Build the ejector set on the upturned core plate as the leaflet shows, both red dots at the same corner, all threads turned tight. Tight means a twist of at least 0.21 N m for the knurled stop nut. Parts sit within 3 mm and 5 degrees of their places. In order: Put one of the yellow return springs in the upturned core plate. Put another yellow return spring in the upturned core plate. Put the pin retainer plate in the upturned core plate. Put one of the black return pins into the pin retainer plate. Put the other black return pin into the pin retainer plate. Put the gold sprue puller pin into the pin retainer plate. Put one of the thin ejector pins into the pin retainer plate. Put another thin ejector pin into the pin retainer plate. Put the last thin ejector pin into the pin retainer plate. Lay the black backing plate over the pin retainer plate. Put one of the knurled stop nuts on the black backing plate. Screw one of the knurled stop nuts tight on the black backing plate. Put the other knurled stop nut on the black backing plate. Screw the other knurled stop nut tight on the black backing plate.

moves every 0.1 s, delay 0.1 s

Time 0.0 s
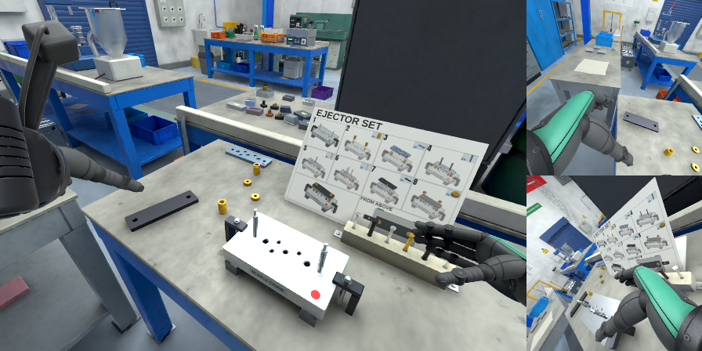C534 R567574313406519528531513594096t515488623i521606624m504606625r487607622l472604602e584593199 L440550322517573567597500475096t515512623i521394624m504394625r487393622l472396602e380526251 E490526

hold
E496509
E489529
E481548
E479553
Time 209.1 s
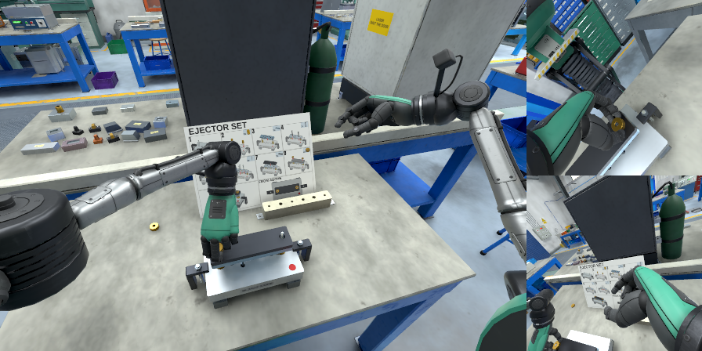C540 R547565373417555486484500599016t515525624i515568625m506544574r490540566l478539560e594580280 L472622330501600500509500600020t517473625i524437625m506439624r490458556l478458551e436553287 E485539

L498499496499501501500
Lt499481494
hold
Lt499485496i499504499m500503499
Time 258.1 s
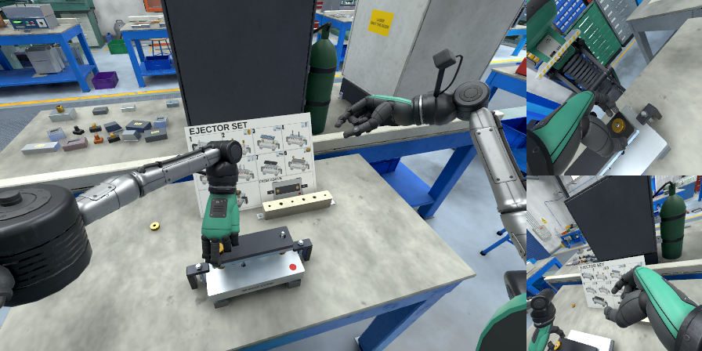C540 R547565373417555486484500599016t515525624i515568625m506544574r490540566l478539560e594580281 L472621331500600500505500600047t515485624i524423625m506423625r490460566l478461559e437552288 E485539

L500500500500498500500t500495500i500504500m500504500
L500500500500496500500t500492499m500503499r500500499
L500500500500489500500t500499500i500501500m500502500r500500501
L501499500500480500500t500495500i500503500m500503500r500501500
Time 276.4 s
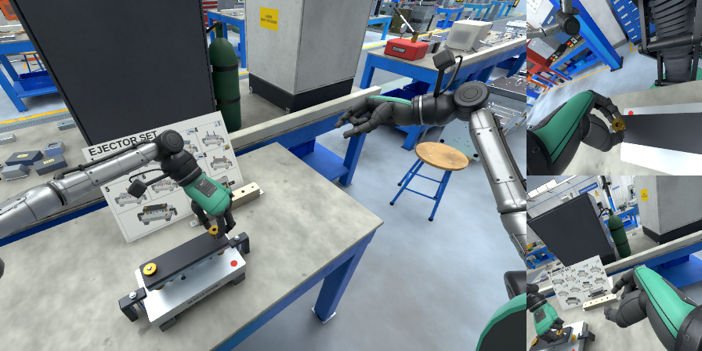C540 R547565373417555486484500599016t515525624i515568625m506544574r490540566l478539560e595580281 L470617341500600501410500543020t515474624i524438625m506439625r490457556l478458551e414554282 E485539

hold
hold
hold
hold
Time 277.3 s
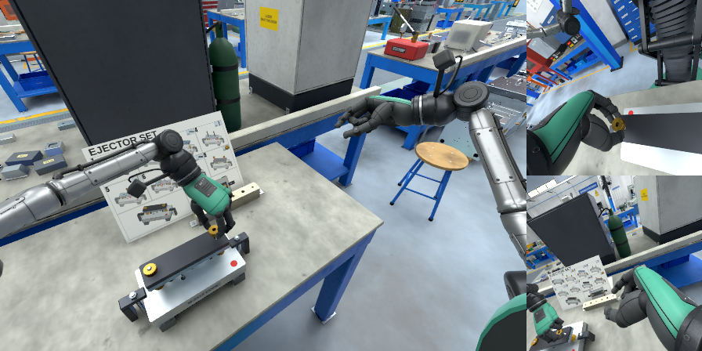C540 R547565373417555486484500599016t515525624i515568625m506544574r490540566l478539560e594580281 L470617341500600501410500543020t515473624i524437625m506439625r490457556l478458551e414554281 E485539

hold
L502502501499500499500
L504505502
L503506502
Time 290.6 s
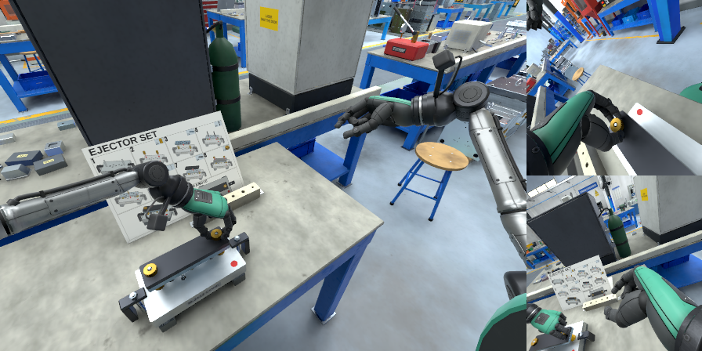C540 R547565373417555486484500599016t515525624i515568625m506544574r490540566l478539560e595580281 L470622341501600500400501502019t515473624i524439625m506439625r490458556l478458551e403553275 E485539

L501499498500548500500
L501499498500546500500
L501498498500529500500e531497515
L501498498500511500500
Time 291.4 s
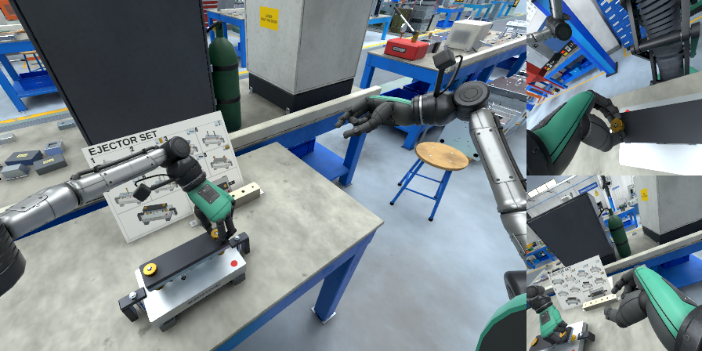C540 R547565373417555486484500599016t515525624i515568625m506544574r490540566l478539560e595580281 L471622341501600500414501552020t516474625i524440625m506440625r490457556l478458551e419554283 E485539

L501499499499490500500t500501500i500499500m500499500
L500499499499482500500t500501500i500498500
L500500499500470501500t501500500i500497500m500498500
L499500500500460501500t501501500i500497500m500497500e461495480
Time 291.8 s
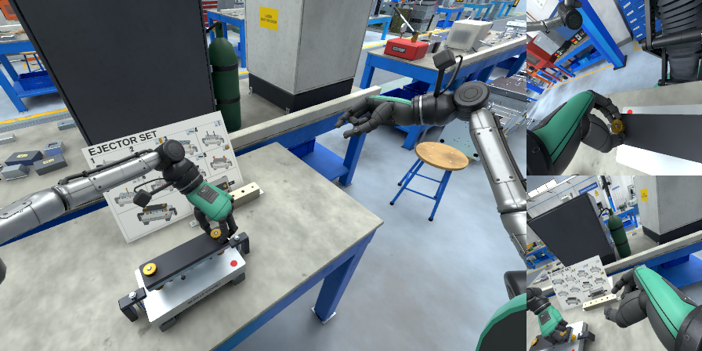C540 R547565373417555486484500599016t515525624i515568625m506544574r490540566l478539560e594580281 L471622341501600499404501527025t515478625i524438625m506438625r490457556l478458551e411554279 E485539

L499500500500457500500t501503499i500493500m500492500r500501501l500501501
L499500500500458500500t501505499i500491500m500490500r500501502
L499500500500462500500t500502500r500502506l501502505e477485487
L499500501500465500500t500499500r500501504l501501504
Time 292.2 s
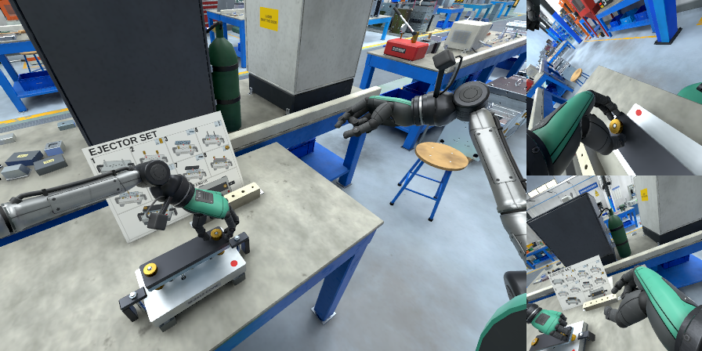C540 R547565373417555486484500599016t515525624i515568625m506544574r490540566l478539560e594580281 L471622341501600499406500467038t516482624i524429625m506429625r490458558l478460553e398550273 E485539

L500500501500468500500t499497500r500503504l501502504
L500499500500470500500r500501505l501502503
L499500500500471500500
L499500500500470500500i499500500r500499503l500500502
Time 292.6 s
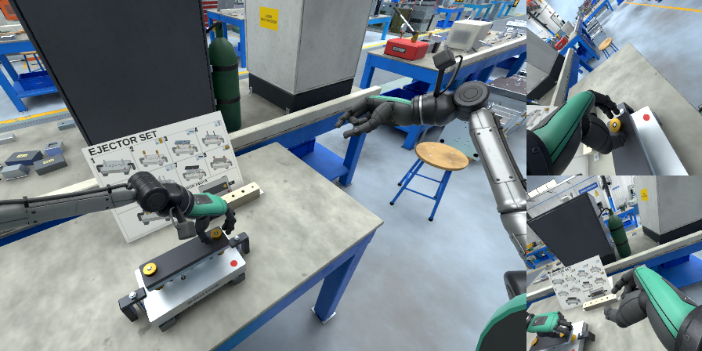C540 R547565373417555486484500599016t515525624i515568625m506544574r490540566l478539560e594580281 L470622341501600499430500429036t515479624i524428625m506428625r490460565l479462558e395542272 E485539

L499500500500468501500
L499500501500465501500l500499501
L499500501500459500500t500497500m500504499
L497500501500455501500t501493499i500503500m499507498r500500498l500499499
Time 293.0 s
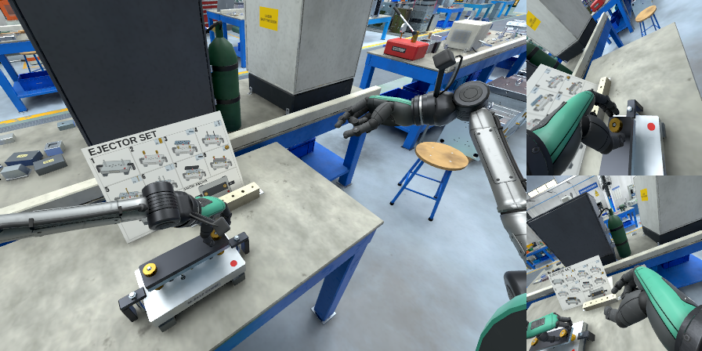C540 R547565373417555486484500599016t515525624i515568625m506544574r490540566l478539560e594580281 L471622341502600499474500403039t515478624i523428625m508421626r490460566l479461559e396546272 E485539

L495500501500451501500t501489498i500505499m499511497r500500497l501500497e522515514
L493501500500449502500t501490498m497514497r500500497l501499497e529514517
L492501498499448502500t499506501i500497500m498509498r500500502l500500502e534514518
L496499500499448501500t498508501i500496501m499498501r500500502e539514518
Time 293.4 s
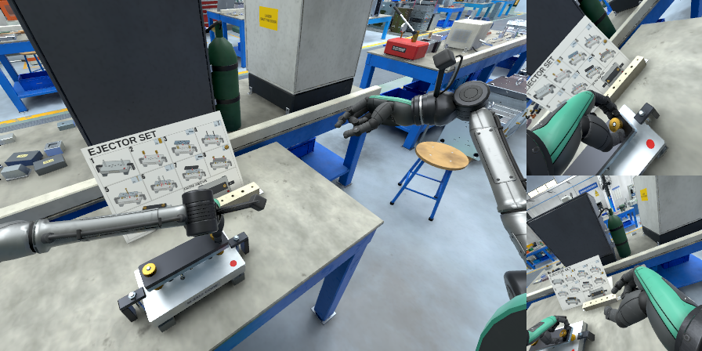C540 R547565373417555486484500599016t515525624i515568625m506544574r490540566l478539560e594580281 L470622341502600500545499411027t517473623i523431624m506431624r490460563l479461557e407553278 E485539

L498500500499448501500t498508501r500500502l500500502e542515516
L501500499499452501500t499503501r500500501l500500501
L501500498499470501500m500499500
L500500498499489501500t500499500
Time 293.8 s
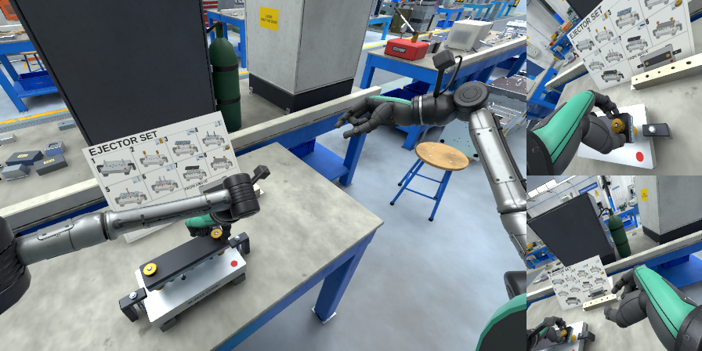C540 R547565373417555486484500599016t515525624i515568625m506544574r490540566l478539560e594580280 L469622341502600501589499455037t515480625i523428625m506428625r490460566l479461559e421559282 E485539

hold
hold
L500500500499502500500t500496500i500502500m500502500
L501500500499503500500t500494500i500504500m500505500
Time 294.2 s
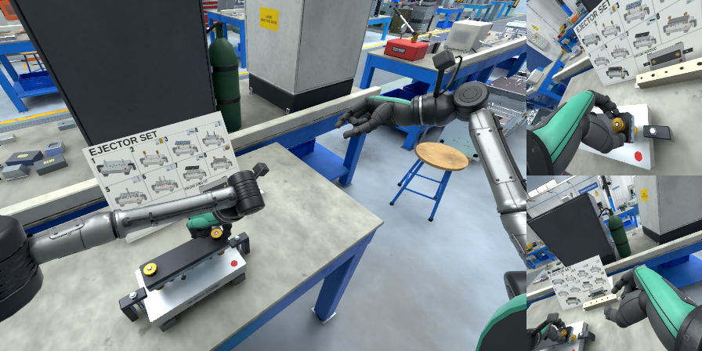C540 R547565373417555486484500599016t515525624i515568625m506544574r490540566l478539560e595580281 L470622341501600500590499456035t515479625i523429625m506428625r490460566l479461560e422559283 E485539

L501500500i500504500
Lt500495500i500504500m500505500
Lt500500499i500504500m500505500
Li500504500m500505500
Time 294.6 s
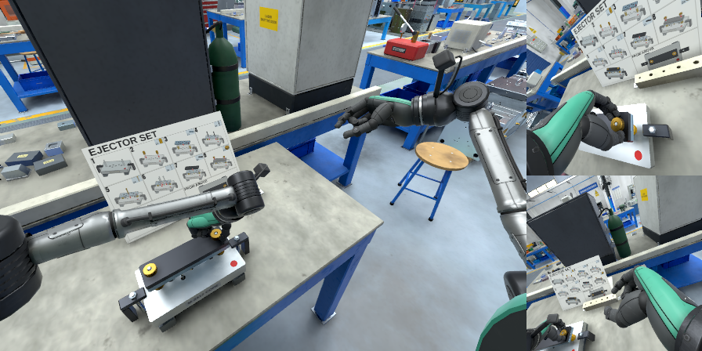C540 R547565373417555486484500599016t515525624i515568625m506544574r490540566l478539560e594580281 L470622341501600499589499454025t515474625i523434625m506434625r490460566l479461560e422559283 E485539

L499500500500501500500t500501500i500504500m500505500
L500500500500504500500i501500500m500505500
L501500500500515500500i500499500m500505500
L501500500501528500500t501495499i500502499m500501499e477490495
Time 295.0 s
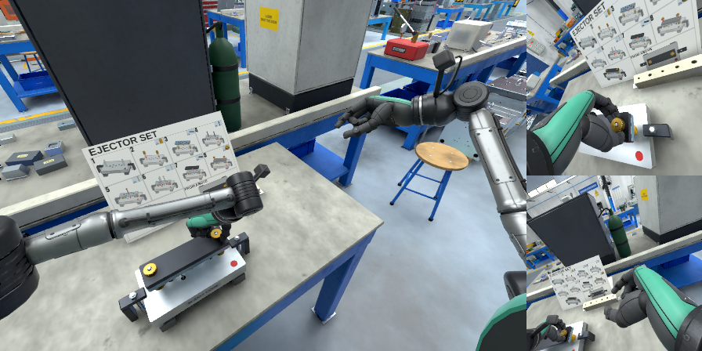C540 R547565373417555486484500599016t515525624i515568625m506544574r490540566l478539560e594580281 L470622341501600499584499446023t515476625i524435625m506439626r490460566l479461560e420558282 E485539

L501500500501540499500t501489498i499506499m500504498r500500498l500499498
L501500500500547499500t501485496i499508498m500506497r500500497l501500497
L501500500500550499500t500489498i499506499m500506498l501499497e463484483
L502500500500551499500t500488497i499506498m500507497r500500497l501499497
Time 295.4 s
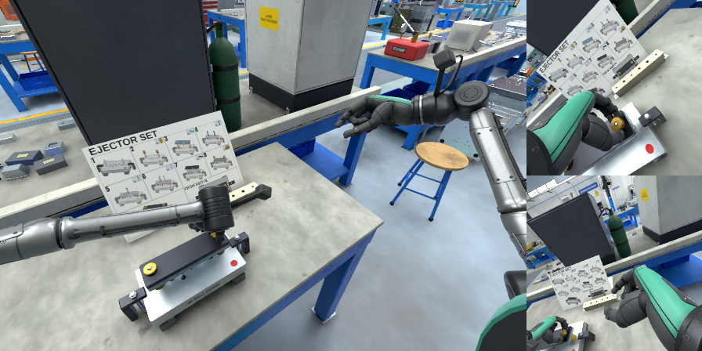C540 R547565373417555486484500599016t515525624i515568625m506544574r490540566l478539560e595580281 L470622341501600499533499405020t515473624i524437625m506439625r490460563l479461557e405552277 E485539

L502500500500548499500t500487496i499507498r500500497
L502500499500545499500t501485495i499508497m500508496r500500497l500500498e479485487
L502500498500541499500t501485496i499507498r500500497l500500498
L503500498500536499500l500500498
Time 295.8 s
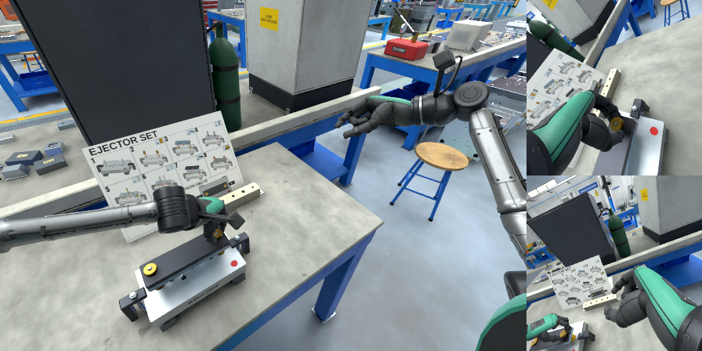C540 R547565373417555486484500599016t515525624i515568625m506544574r490540566l478539560e595580281 L470622341500600499466499406020t515472624i524437625m506438625r490460560l479460554e396545272 E485539

L502500498500531499500r500499497l500499498e497484500
L502500498500529499500
L502500498500527499500
L503500498500526499500t503486496r499499499l500499499
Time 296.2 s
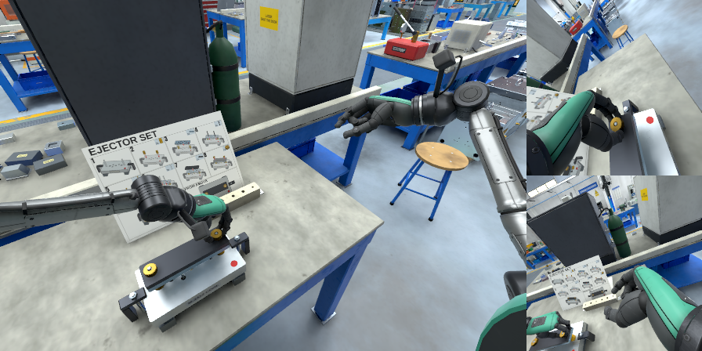C540 R547565373417555486484500599016t515525624i515568625m506544574r490540566l478539560e594580281 L470622341500600500429501430020t514473624i524437625m506438625r490459557l479459552e395540272 E485539

L503499498499527499500
L503499497499529500500
L503499497500532500500t502485496m500508497r500499499
L503499497500535499500
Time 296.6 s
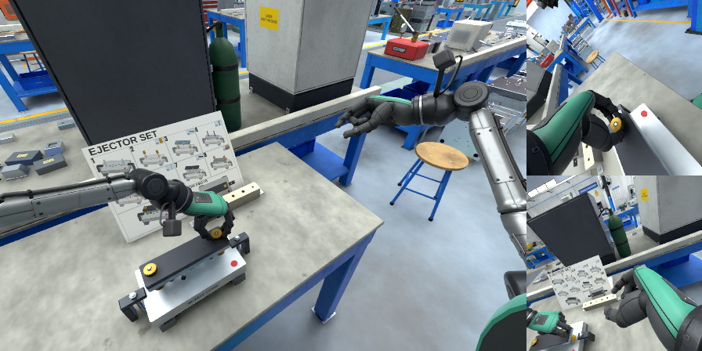C540 R547565373417555486484500599016t515525624i515568625m506544574r490540566l478539560e595580280 L470622341500600501406500465020t515473624i524438625m506439625r490458556l478458551e398547273 E485539

L502499497499540499500
L502499497499545499500e534511520
L502499497499548500500
L502498497500547500500
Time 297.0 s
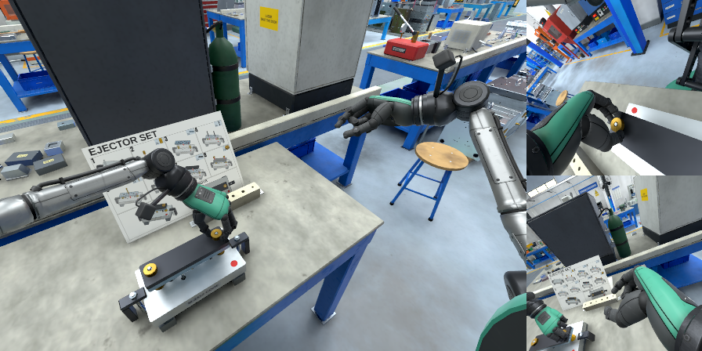C540 R547565373417555486484500599016t515525624i515568625m506544574r490540566l478539560e595580281 L470622341501600501404500528020t515473624i524438625m506439625r490457556l478458551e411552280 E485539

L502498496499530499500
L502498497499511500500
L501498497
hold
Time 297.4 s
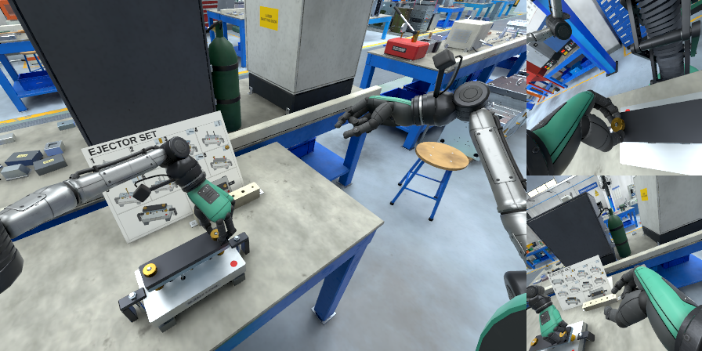C540 R547565373417555486484500599016t515525624i515568625m506544574r490540566l478539560e594580280 L471622341501600501415501552020t516474624i524438625m506440625r490457556l478458551e419553283 E485539

Lt500488497i499505498m500504498
L501498497499498500500t500496499i500502499m500502499
L501498497499496500500t500501500i500499500m500499500
L501498497499490500500t501501500i500498500
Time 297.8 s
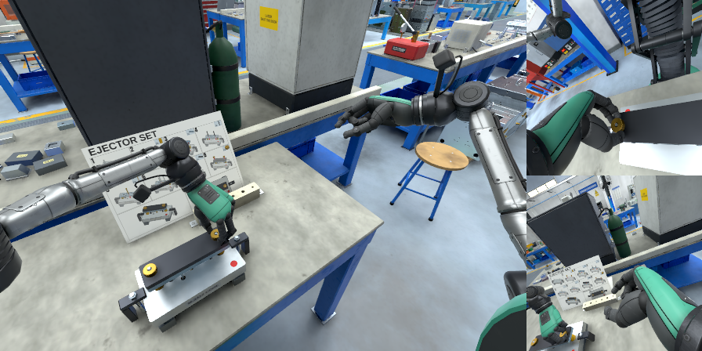C540 R547565373417555486484500599016t515525624i515568625m506544574r490540566l478539560e594580281 L471622341501600501413501550022t515476624i524438625m506439625r490457556l478458551e418553283 E485539

L501499498499482500500t501500500i500497500m500498500e481497493
L500500499499470500500t501501500i500497500m500497500
L500500500499460500500t501503500i500493501m500492500r500501501l500501501
L500500499499458500500t501504499i500493500m500491500r500503503l500500503
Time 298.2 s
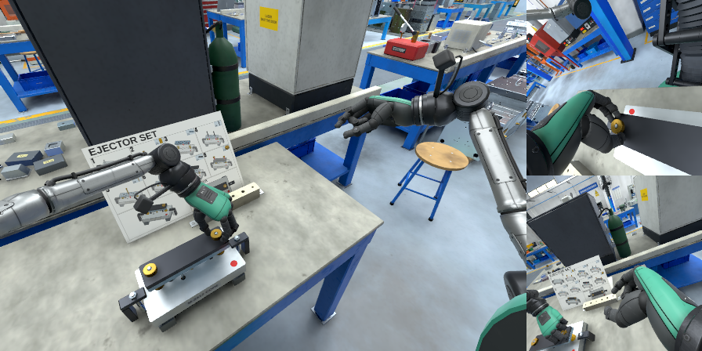C540 R547565373417555486484500599016t515525624i515568625m506544574r490540566l478539560e594580281 L471622341501600500401501510029t515478624i524433625m506435625r490458556l478458551e406552278 E485539

L500500499499460500500i500495500m500493500r500502506l500501504e472487484
L500500500500463500500t499500500l501503504
L500500501500465500500t499498500r500500503l501503504
L500500500500468500500r500500502
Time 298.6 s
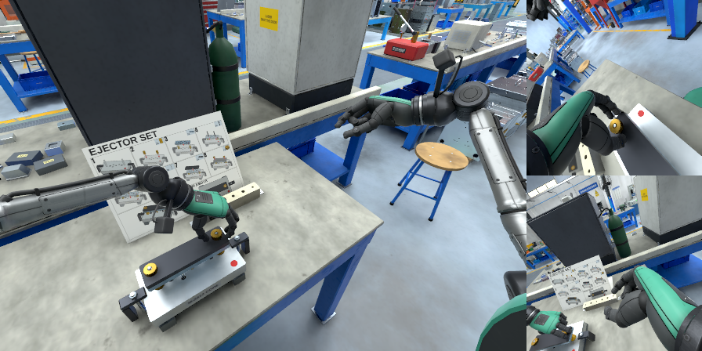C540 R547565373417555486484500599016t515525624i515568625m506544574r490540566l478539560e594580281 L471622341500600500410500456037t515481624i524429625m506428625r490460562l479461556e397545273 E485539

L499500500500471500500t500498500r500500502
L499500500500471500500r500500502l500500502e497488499
L500500500499470500500i500499500r500500502
L499500500499468500500r500500502
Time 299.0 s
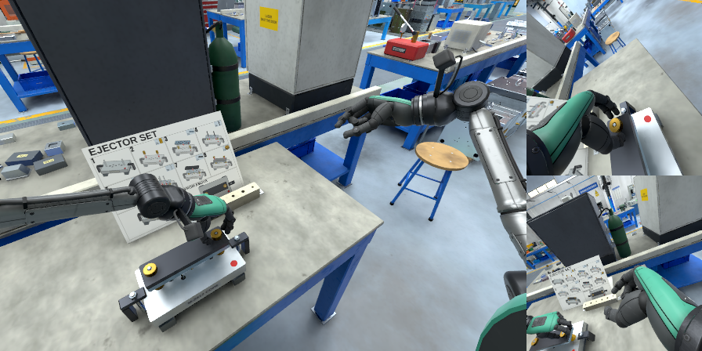C540 R547565373417555486484500599016t515525624i515568625m506544574r490540566l478539560e594580281 L471622341501600499437500422036t515479624i524428625m506427625r490460565l478462559e395540272 E485539

L499500501500465501500
L498500502500460501500
L497500501500456501500m500503499
L495500500500452501500t501495499i500502500m499506498r500499499
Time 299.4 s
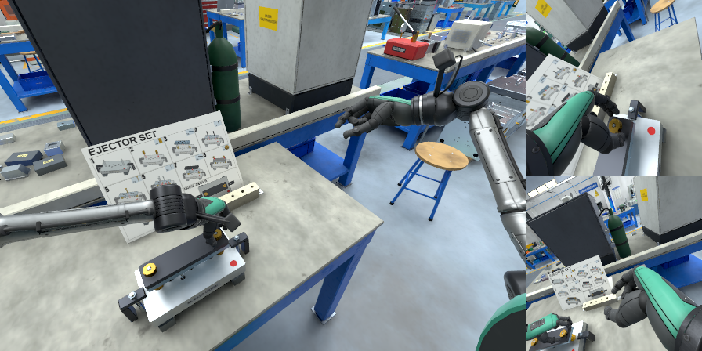C540 R547565373417555486484500599016t515525624i515568625m506544574r490540566l478539560e594580281 L471622341502600499489499401040t515479624i524428625m509419627r490460566l478461559e398547273 E485539

L494500500500449502500t501490498i499504499m497511497r500500497l501499498e527516516
L495500499500448501500t501485497i499507499m497515496r500500497l501499497e534514519
L498500499499449501500t501489498i499504499m500507498r500500497e539512519
L500499500499449501500t500507501i501496501m500498501r500500502l500500502e542509518
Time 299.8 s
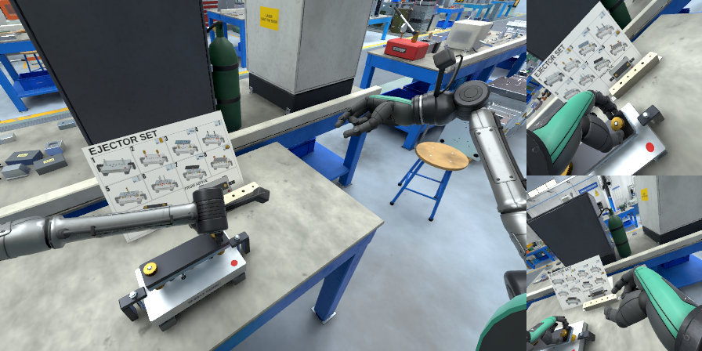C540 R547565373417555486484500599016t515525624i515568625m506544574r490540566l478539560e595580281 L470622341502600500560499420024t514472623i523433624m506432623r490460563l479461557e411553280 E485539

L500499501499452502500t501509501r500500502l500500502
L500500501499470502500t502509502m500496502r500500502
L500501499499489501500t500503501r500500502l500500501
L499500499499498500500t500499500
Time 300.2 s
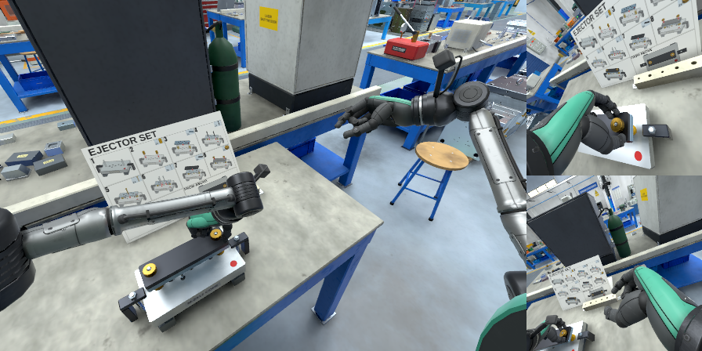C540 R547565373417555486484500599016t515525624i515568625m506544574r490540566l478539560e594580280 L469622341501600500589499454038t515481625i524428625m506428625r490460565l479461559e421556283 E485539

hold
Lt500495500i500502500m500503500
L501500500500502500500t500495500i500504500m500505500
L501500501500503500500t500495500i500504500m500505500
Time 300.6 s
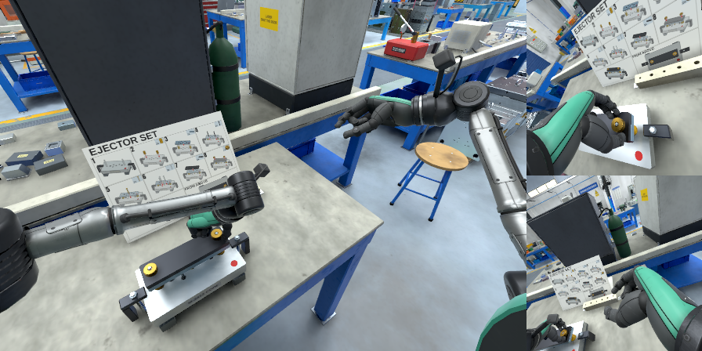C540 R547565373417555486484500599016t515525624i515568625m506544574r490540566l478539560e594580281 L470622341501600500588499453031t515477625i524430625m506430625r490460566l479461559e422556284 E485539

Lt500495500i500504500m500505500
Lt500495500i500504500m500505500
Lt500501500i500504500m500505500
Li500505500m500505500
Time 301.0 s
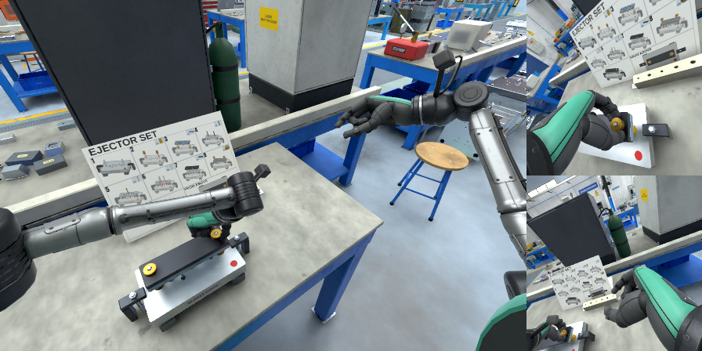C540 R547565373417555486484500599016t515525624i515568625m506544574r490540566l478539560e594580281 L470622341501600500588499452023t515474625i524435625m506436626r490460566l479461559e422556284 E485539

L499500500500501500500i500505500m500501499
L500500500500504500500i500505500m500500499
L501500499500515500500t500493499i499501500m500503499r500500499
L501500500500528500500t500487497i499504498m500506498r500500497l500500498e478489495
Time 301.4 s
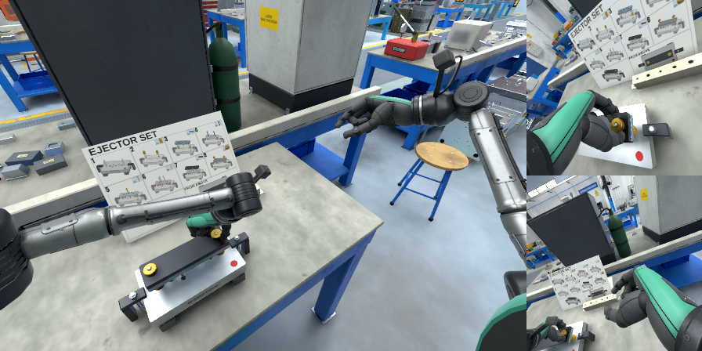C540 R547565373417555486484500599016t515525624i515568625m506544574r490540566l478539560e594580281 L470622341501600500582499443022t516475625i524438626m506437625r490460566l479461559e419555283 E485539

L500500500500539499500t501481495i498507497m500509497
L500500500500547499500t500485496r500500497l501500497
L501500500500551499500t500487497i499506498m500507498r500500497e463484483
L501500500501551499500t500486496i499507498m500508497r500500497l501499498
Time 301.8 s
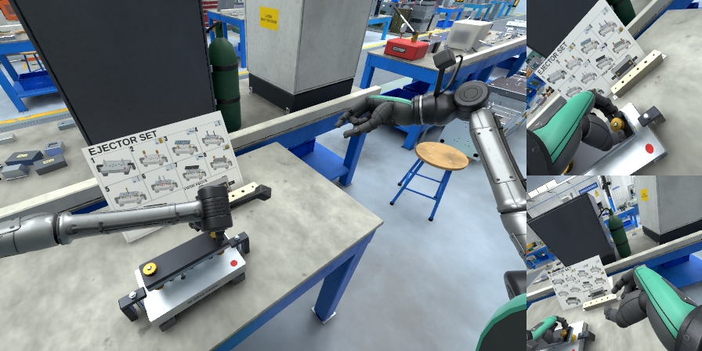C540 R547565373417555486484500599016t515525624i515568625m506544574r490540566l478539560e595580281 L470622342501600499530499405020t516473624i524438625m506438625r490460562l479461556e405549278 E485539

L501500499501548499500t501484496m499509497r500500497l500499498e474486484
L501500499500544499500t501483495r500500497l500500498
L502500499500539499500i499508497l500500498
L501500499500535499500m500509496r500499498l500499498e494485497
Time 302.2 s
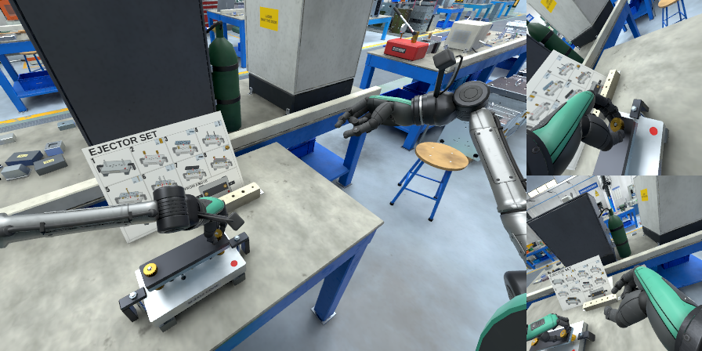C540 R547565373417555486484500599016t515525624i515568625m506544574r490540566l478539560e595580281 L471622341500600500459500409019t515473624i524438625m505438625r491460559l479460553e396543272 E485539

L501500499500531499500
L501500499500529499500
L501500499500527499500r499499499l500499498
L502500499500526500500t500489498i499505499m500507498
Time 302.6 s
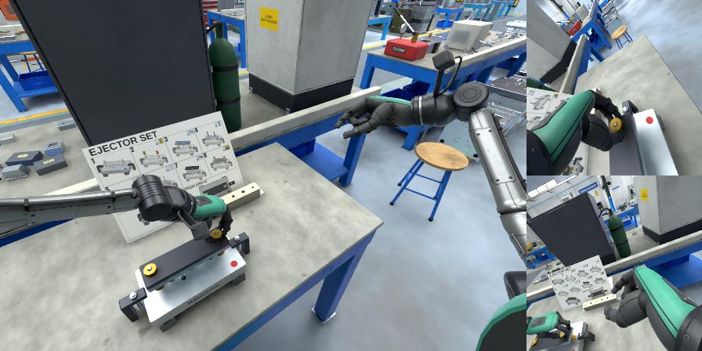C540 R547565373417555486484500599016t515525624i515568625m506544574r490540566l478539560e594580281 L470622342500600500425500433020t516473624i524438625m506438625r490459557l478458551e396538273 E485539

L502500499500526500500t500489497r500499499
L501500498500528499500t500487497m500507497r500499499
L501500498500532499500t500484496
L502499498500536499500t500483495i499506498m500508496r500499499
